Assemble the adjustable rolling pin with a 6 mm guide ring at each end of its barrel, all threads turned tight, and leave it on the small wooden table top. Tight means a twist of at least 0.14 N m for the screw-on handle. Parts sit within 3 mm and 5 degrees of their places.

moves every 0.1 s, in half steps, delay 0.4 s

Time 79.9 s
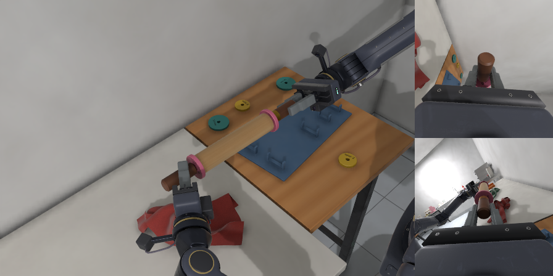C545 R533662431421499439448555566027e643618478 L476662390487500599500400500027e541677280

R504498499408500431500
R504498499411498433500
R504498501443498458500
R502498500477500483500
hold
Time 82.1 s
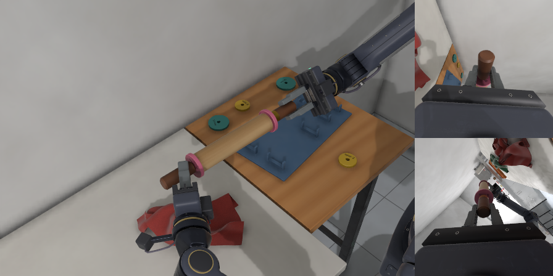C545 R533662431421499439541573445027e637609472 L476662390488501599500400501027e540677280

R502498500505500505500
R502498500534500525500
R502498498566500550500
R504498499581500563500
R504500501585502566500
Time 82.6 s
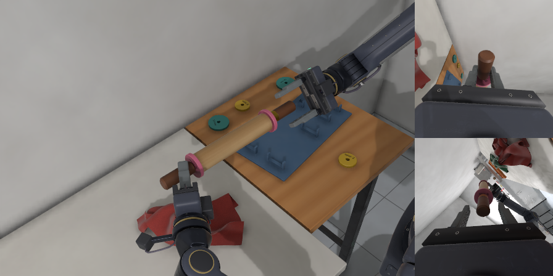C545 R533662431421499439541573445066e637609472 L476662390487501599501400501027e541677280

R502498500587502566500
R502498498585500564500
R502498498585500564500
R504498499585500566500
R504498501584502568500
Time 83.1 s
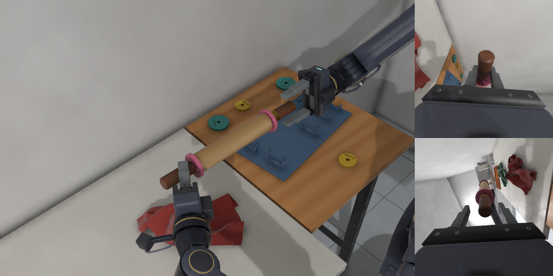C545 R533662431421499439510599486066e639612474 L476662390487501599501400501027e540677280

R504498499585500566500
R502500498587500566500
R502496498580500561500
R500494500554500537500
R499488496525500509500
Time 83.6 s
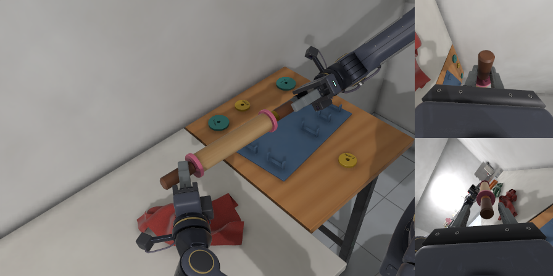C545 R533662431421499439452563561066e642616477 L476662390487501599501400501027e540677280

R492480490514500489500
R489474486514500478500
R481468482520500473500
R478470479522500470500
R470474476524500470500
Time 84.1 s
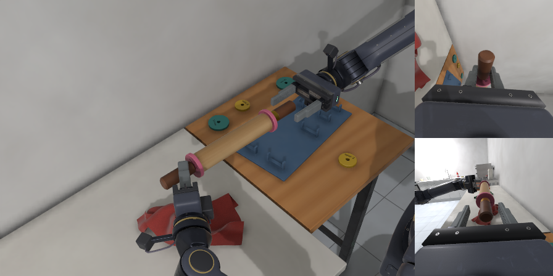C545 R532661431421502439439500579066e644618478 L476662390487501599501400501027e540677280

R467484471522500470500
R463492468523502468500
R463494468525502468500
R462494466524500470500
R462496466524500470500
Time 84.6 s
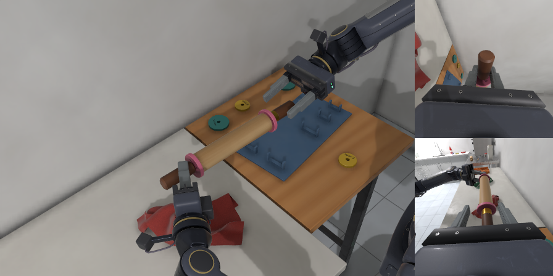C545 R526655426425531441438500579066e637595464 L476662390487501599501400501027e541677280

R464498466525500468500
R463496468525502468500
R463498468522502470500
R465502469522502472500
R471514474519500477500
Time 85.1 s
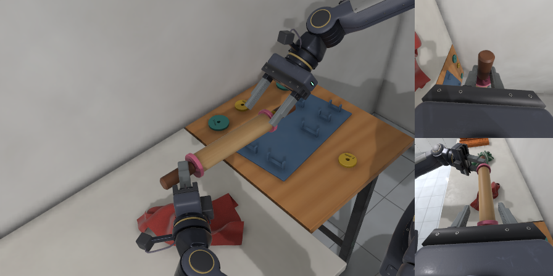C545 R516653417438561451438500579066e622582439 L476662390487501599501400501027e540677280

R476528477514500482500
R483540484
R486544487503500496500
R491536492
R497524493
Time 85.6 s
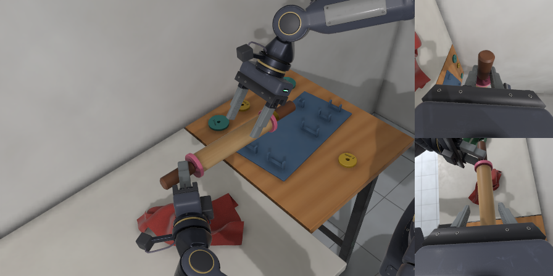C545 R506654409457584466439500579066e607586417 L476662390487501599501400501027e540677280

R501508496
R502502498
hold
R504498501500500500460
R504498501500500500460
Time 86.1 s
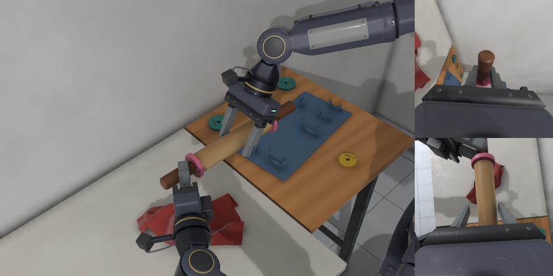C545 R502664406461587469439501579066e601593413 L476662390487501599501400501027e540677280

R504498501500500500460
R502498498
R502498498500500500460
R503498496500500500460
R504498499502500500490
R505498497500500500490
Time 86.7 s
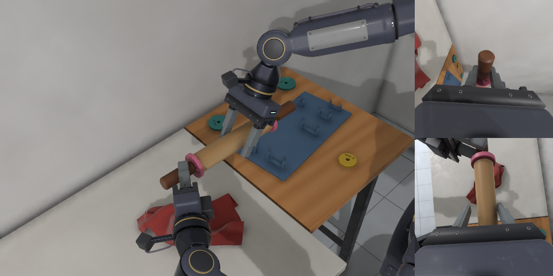C545 R502664406461587469439501579061e601593414 L476662390487501599501400501027e540677280

R504496499500498500490
hold
hold
R505498497
hold
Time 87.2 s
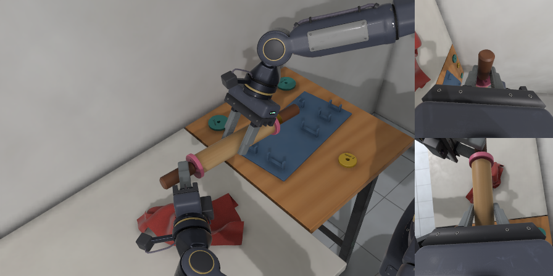C545 R502664406461587470440500580044e601593413 L476662390487501599501400501027e541677280

hold
hold
L502496500502500498529
hold
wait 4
L505498497
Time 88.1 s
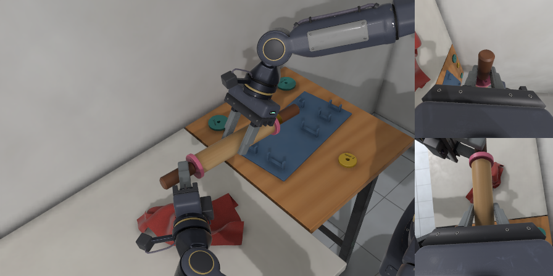C545 R502665406461587470439500580044e601593413 L476661390487500599500400500034e541677280

L506498491
R506496501 L505498483
R515500507 L506498471e517518497
R530508514500498502500 L508498461e523522496
R548516526 L509498453e529516489
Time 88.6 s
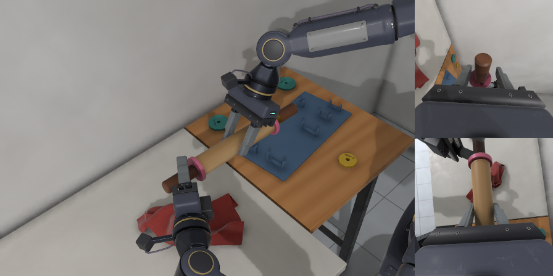C545 R502665406461587470439500579043e600593413 L476661390487500599500400500056e541677280

R566524536500496500500 L509496453
R579530544500496500500 L509498457
R586534548500496500500 L507498467
R590536550500496500500 L505498476
R590536548500494498500 L505496487
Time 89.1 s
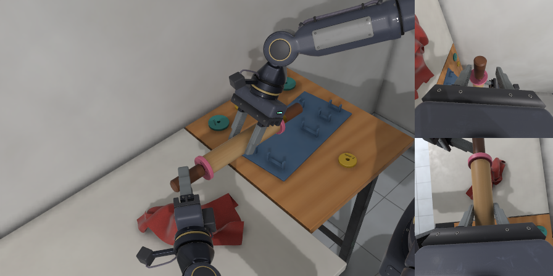C545 R506666408461587469438500579043e604590416 L477661383487500599500400500056e546680278

R590536548500494498500
R590536548500494498500 L502498498
R588534548500496500500
R590536548500496500500
R592536549500496500500
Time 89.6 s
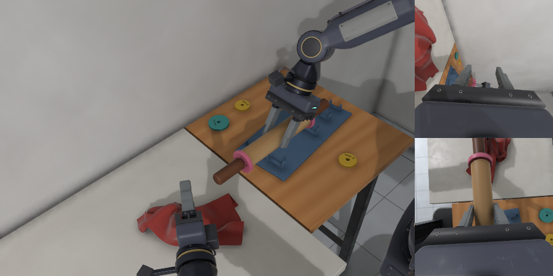C545 R529677421463587468435500576043e615582427 L478661374487500599500400500056e550680275

R588538548500494500500
R586540548500494500500
R581546545500496498500
R568552538500498498500
R550556526500498500500
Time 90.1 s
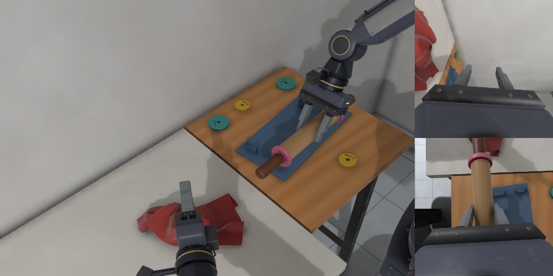C545 R551687434465588467431500573043e626580440 L478661374487500599500400500056e550680275

R534560515500498500500
R519552508
R508540502
R504526501
R502512500
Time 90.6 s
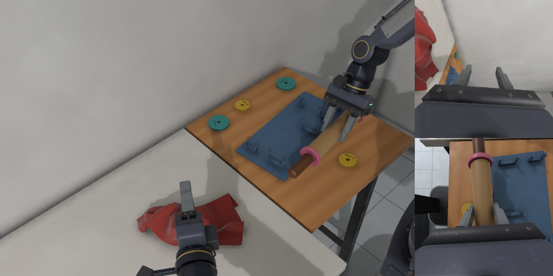C545 R569701445467588466429500570043e632585452 L478661374487500599500400500056e550680275

R502504500
hold
hold
hold
R502498500500500500515
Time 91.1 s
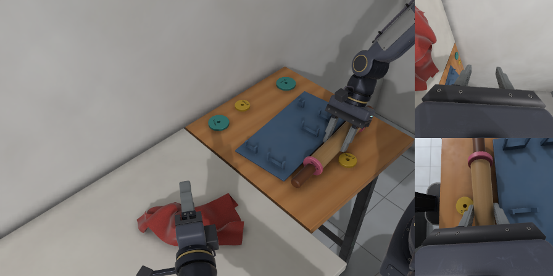C545 R571711446467588466428500570043e630592458 L478661374487500599500400500056e550680275

hold
hold
hold
hold
hold
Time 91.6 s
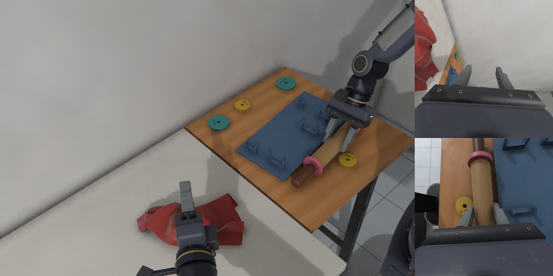C545 R571711446467588466428500570043e631592458 L478661374487500599500400500056e550680275

R504494499
R504486499
R502472498
R502456498
R507440497
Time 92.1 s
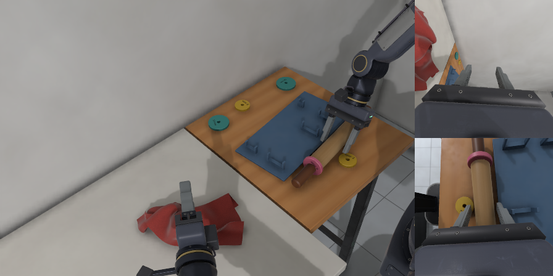C545 R571711446467588466428500570058e630592458 L478661374487500599500400500056e550680275

R515426495
R522418490
R527414487
R531416486
R531426486
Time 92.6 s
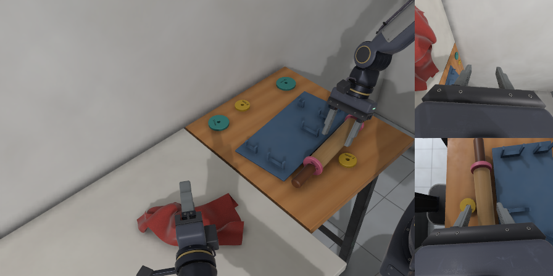C545 R572702446467588466429500570058e634586454 L478661374487500599500400500056e550680275

R525442487
R518460491
R511478496
hold
hold
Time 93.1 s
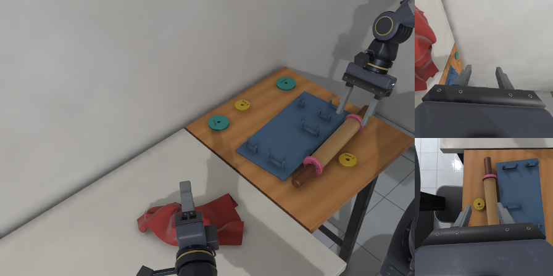C545 R578681443467588466429500570058e646572443 L478661374487500599500400500056e550680275

hold
hold
hold
R502498498
hold
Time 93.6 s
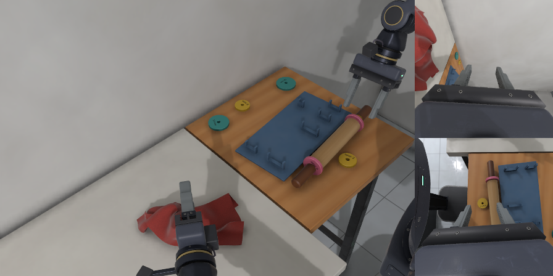C545 R580676442467588466429500570058e651569440 L478661374487500599500400500056e550680275

hold
hold
hold
hold
hold
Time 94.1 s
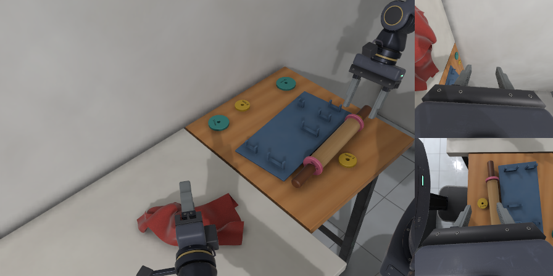C545 R580676442467588466429500570058e651569440 L478661374487500599500400500056e550680275

done
